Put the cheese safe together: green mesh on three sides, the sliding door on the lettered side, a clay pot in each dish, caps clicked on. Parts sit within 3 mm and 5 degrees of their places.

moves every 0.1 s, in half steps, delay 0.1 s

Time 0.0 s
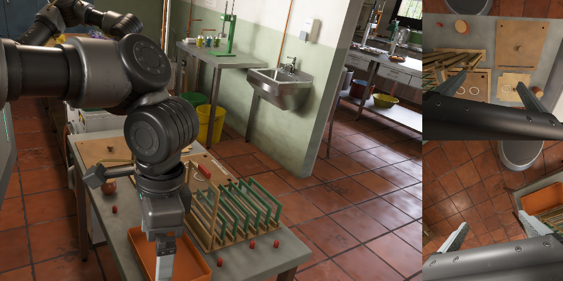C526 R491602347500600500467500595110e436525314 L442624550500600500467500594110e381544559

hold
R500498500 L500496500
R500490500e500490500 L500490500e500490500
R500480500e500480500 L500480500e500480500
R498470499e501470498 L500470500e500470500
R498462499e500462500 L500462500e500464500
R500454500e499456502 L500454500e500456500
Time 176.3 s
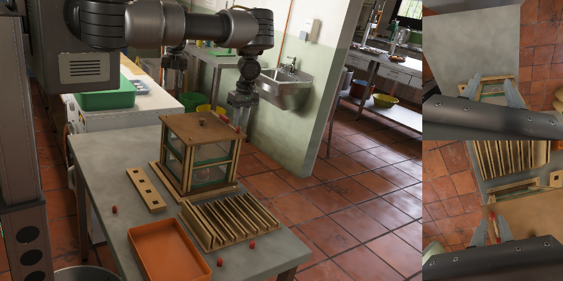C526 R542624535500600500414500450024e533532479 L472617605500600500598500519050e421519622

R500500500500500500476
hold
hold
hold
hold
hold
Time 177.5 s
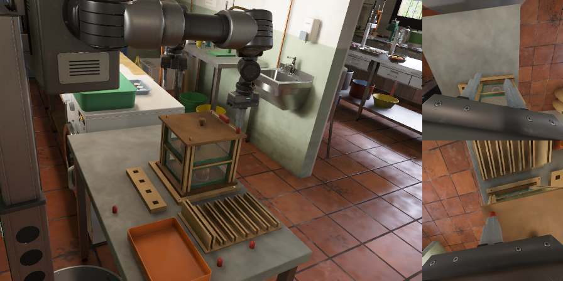C526 R542626535501600501414501450000e533533480 L472617604500600500598500519050e422519622

hold
hold
R501494496
R503472484
R511470451503502503500
R515490413505502504540
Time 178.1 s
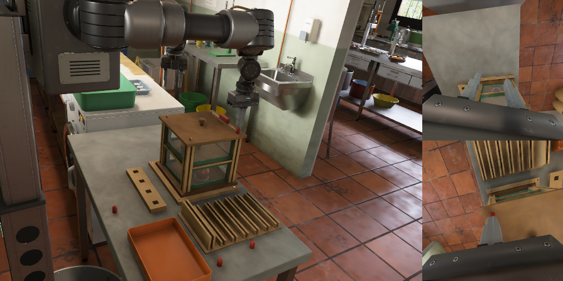C526 R542625535500600500414500450000e534531478 L472618605500600500598500519050e421519622

R519520381506500505500e549504378
R523542371507500504500
R523556371509500505500
R521562375509500505500
R521562375508500507500
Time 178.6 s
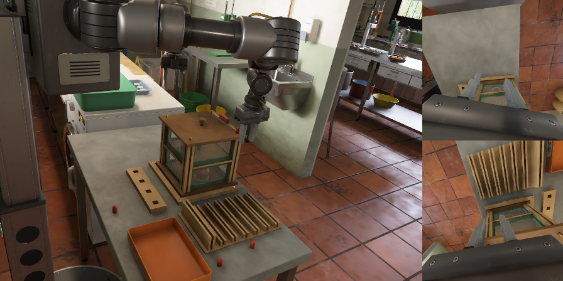C526 R547629506497600506413501450038e544534448 L472617604500600500598500519050e421519622

R521562375509502505500e497530373
R520562374509502505500e489526379
R519564375509500505500e483526392
R520574380509500505500
R521584391509500505500
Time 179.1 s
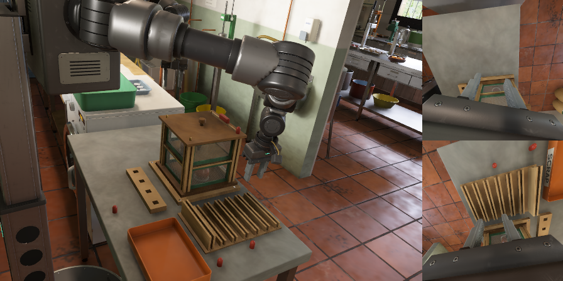C526 R552645474492599513413500451040e543542417 L472617604500600500598500519050e421519622

R517600408507502504500
R514610427507502504500
R507608453506500502500
R504596474504500501500
R501562493
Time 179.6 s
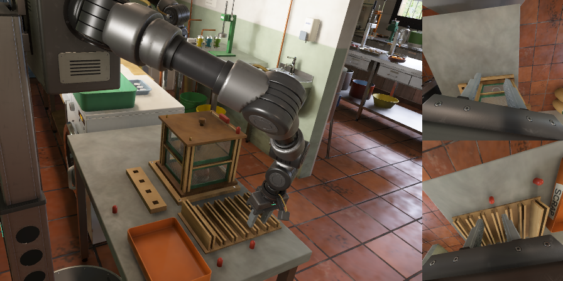C526 R556671452488597520413499451040e538556406 L472617604500600500598500519050e421519622

R500532500
R500510503
hold
hold
hold
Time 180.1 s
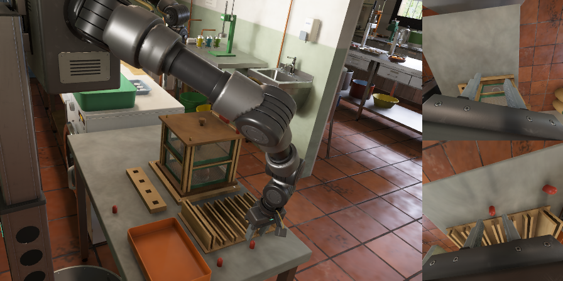C526 R557680451488597521413500451040e536563410 L472617605500600500598500519050e422519622

R500518500
R498536499
R498542499
R500534500500500500460
R500522500
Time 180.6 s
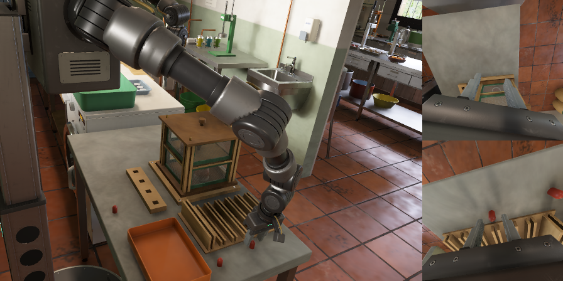C526 R556686451488597521413500451040e535567412 L472617605500600500598500519050e422519622

hold
R500502500
hold
hold
hold
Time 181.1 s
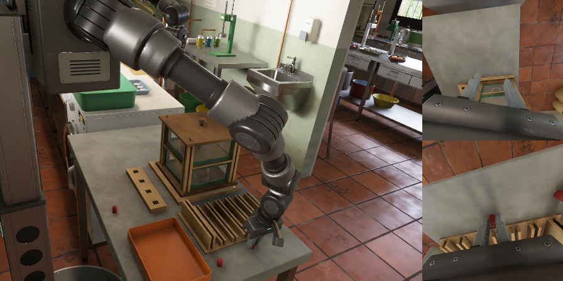C526 R556689451488597521413500451015e535570414 L472617605500600500598500519050e422519622

hold
R500468500e512470484
R499434502e518442468
R498398511500502500500e518420455
R492378525e514416457
R487372542502502501500e514422469
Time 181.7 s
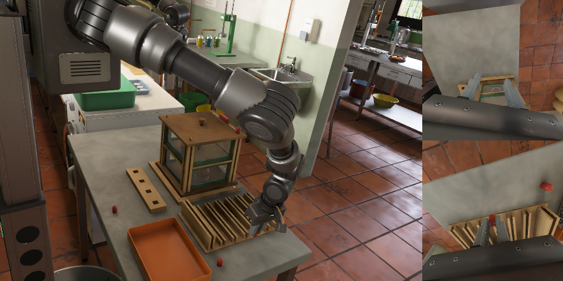C526 R556674452489597521412500452015e537560408 L472617605500600500598500519050e421519622

R481376558502504501500
R475390577
R472402593499502502500
R469418603499504502500
R465428610e522468569
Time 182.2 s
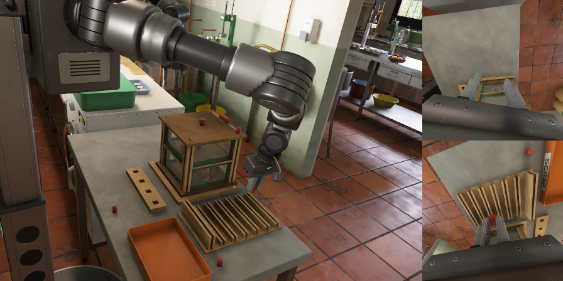C526 R551645470489597522411500455015e541544406 L472617604500600500598500519050e422519622

R462432616500504500500
R464434617500504500500
R464440617500504500500
R463444619500504500500
R461448623500504500500e502476613
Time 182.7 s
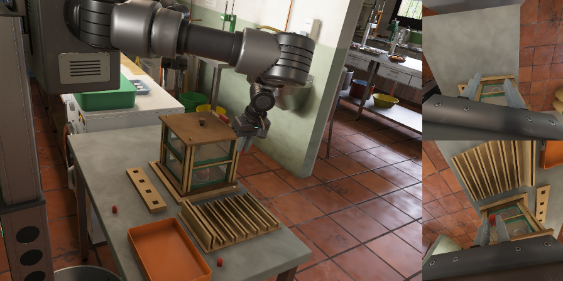C526 R541629500490597522409501458015e545537426 L472617605500600500598500519050e421519622

R461456623500504500500e495476618
R459462626500504500500e487482621
R459468626500504500500e478486622
R459474629502504501500e468488621
R460482627
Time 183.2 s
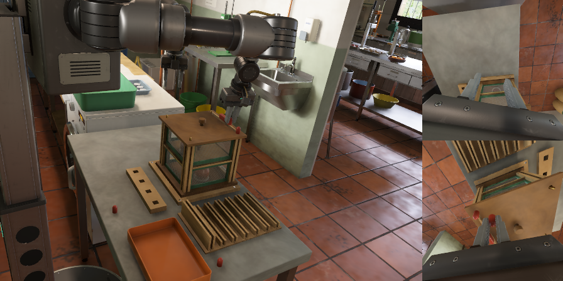C526 R531618532491597522408500461015e543532456 L472617605500600500598500519050e421519622

R459486629501504498500
R459490629
R459496632501504498500
R462508626
R468526600501502498500
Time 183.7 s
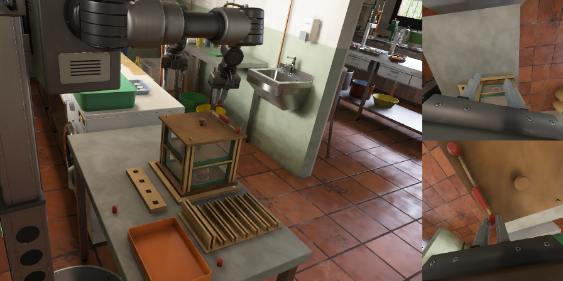C526 R521616566491597522407500464015e528531488 L472617605500600500598500519050e422519622

R478538571501502498500
R491534535
R499520510
R505508497
R503504497
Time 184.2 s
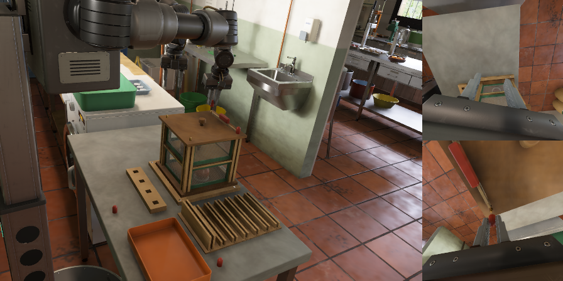C526 R516623579492597523406500465015e512537505 L472617605500600500598500519050e422519622

hold
hold
hold
hold
R501510498
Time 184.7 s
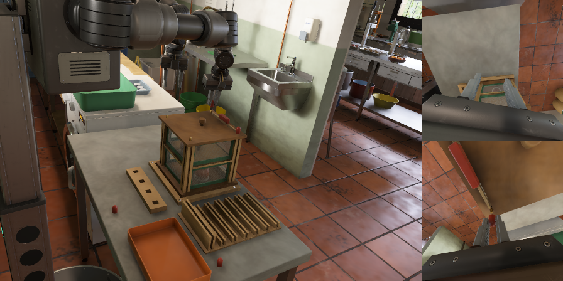C526 R516623579492597523406500465015e512538504 L472617605500600500598500519050e422519622

R502520501
R502524501
R502518501
R500512500
hold
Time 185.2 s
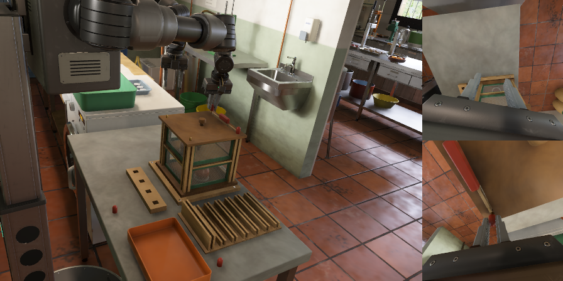C526 R517627579492597523406500465015e511540505 L472617605500600500598500519050e422519622

hold
hold
R500504500
R500508500499500502510
R499506502499500502509
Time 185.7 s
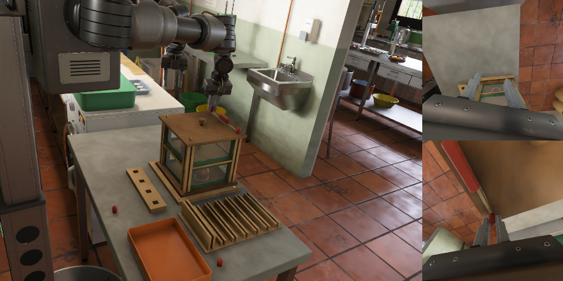C526 R517628579492597523406500465015e510541505 L472617605500600500598500519050e422519622

hold
hold
R500498497
R502486494
R504474493
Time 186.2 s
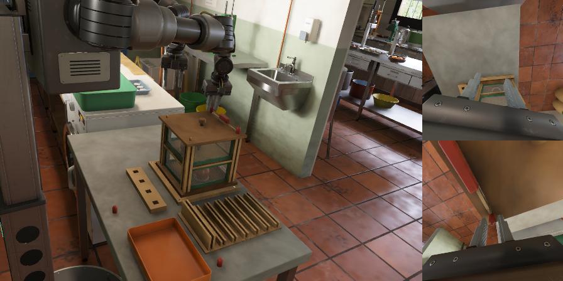C526 R517629579491597522406500465024e509542506 L472617605500600500598500519050e422519622

R502474494
R500486497
hold
R500498500
hold
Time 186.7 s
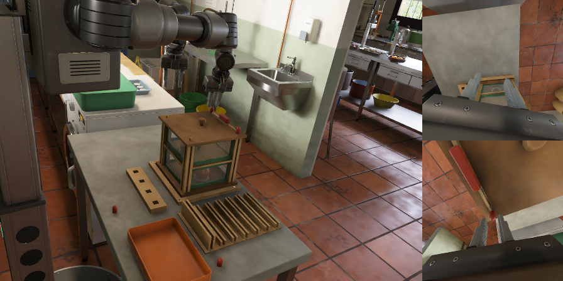C526 R517624578491597522406500465024e512539505 L472617605500600500598500519050e422519622

R500498500500500500476
hold
hold
hold
hold
hold
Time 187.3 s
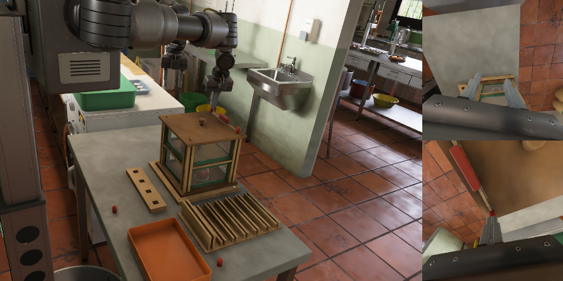C526 R517624578491597522406500465000e512539505 L472617605500600500598500519050e422519622

R498504499
R498510499
R500514500
R500516500
R500520500
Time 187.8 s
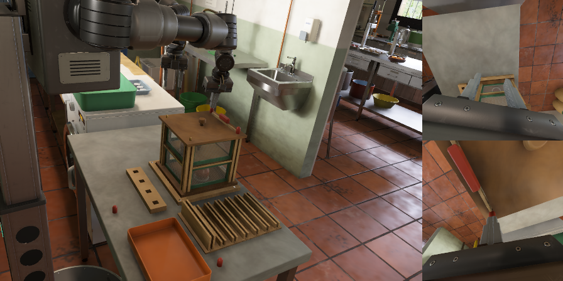C526 R517625578491597523406500465000e512539505 L472617605500600500598500519050e422519622

hold
hold
R501518498
hold
hold
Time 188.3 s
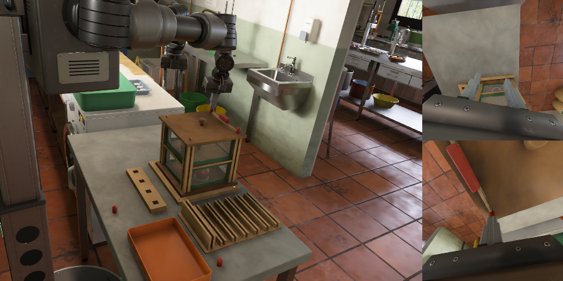C526 R517626578491597523406500465000e512540505 L472617604500600500598500519050e422519622

R500492497e505482497
R501468487e523466486
R507456453498502499500
R508462409497502497540
R511482375496500499500
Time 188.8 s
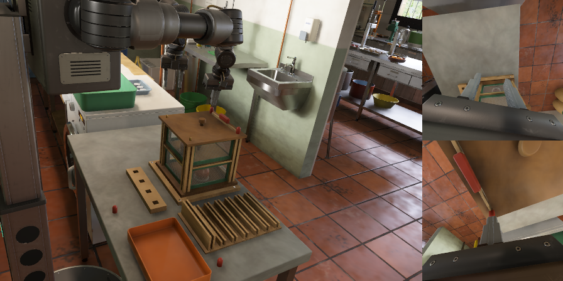C526 R517621575492597522406500466000e517535500 L472618605500600500598500519050e421519622

R512500362496500499500
R513516357494500500500e571506389
R512524362493500499500e556506390
R512528365493500499500e547508392
R509528365493500499500e538510390
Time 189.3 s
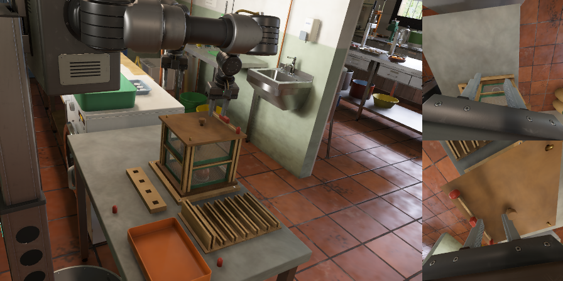C526 R521621540494598519406501466040e537534471 L472617604500600500598500519050e421519622

R511532360493500499500e530512396
R511538360493500499500
R512542365493500499500
R513548370493500499500
R511556372491500498500
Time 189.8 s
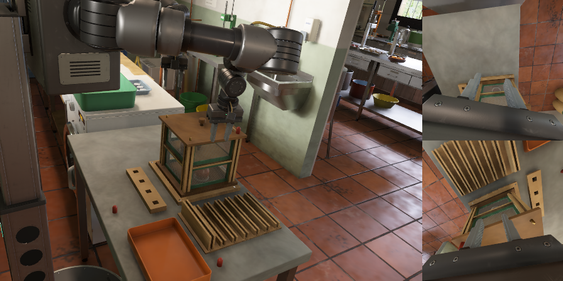C526 R524630506496599513406500467040e545538443 L472617604500600500598500519050e421519622

R510558376491500498500e496528401
R510564376493500499500e489528403
R510568376494500498500e484528403
R510568376494502498500e478528404
R510568379494502498500e474526408
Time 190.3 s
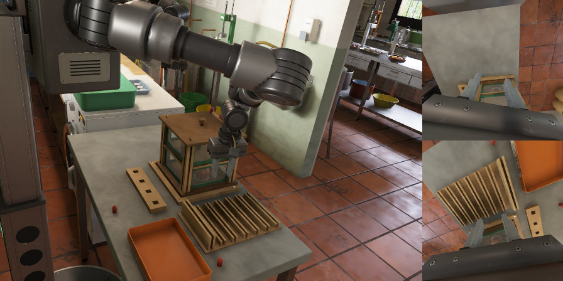C526 R527646473497600507406500467040e543545418 L472617605500600500598500519050e421519622

R511570382494500498500e470524413
R509572383494500498500e468524421
R511578384e467524431
R510582394497500497500
R507582416497500497500
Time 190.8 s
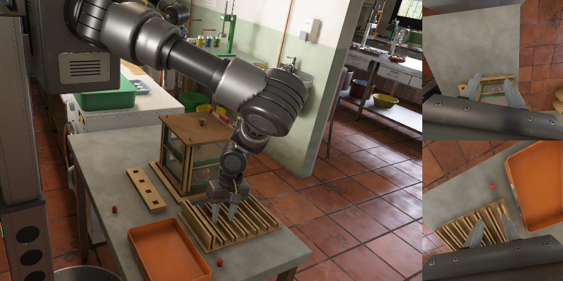C526 R529664443499600502406500467040e535552396 L472617605500600500598500519050e421519622

R505574443
R502550473498500499500
R501524493
R500508503
hold
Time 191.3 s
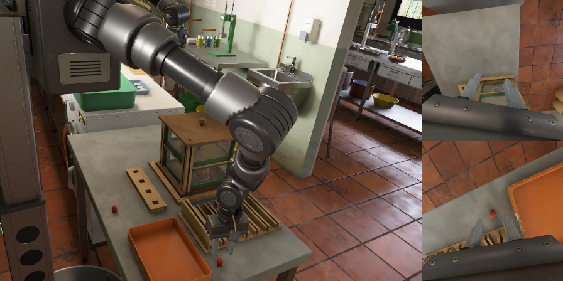C526 R531680430500600500406500467040e532559393 L472617605500600500598500519050e421519622

hold
hold
R500520500
R500538500
R500542500
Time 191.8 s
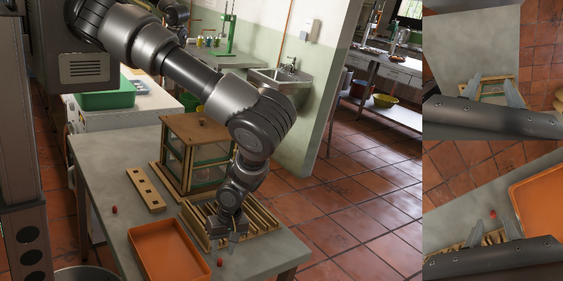C526 R531682430500600500406500467040e532560394 L472617604500600500598500519050e421519622

R500534500500500500460
R498522499
hold
hold
hold
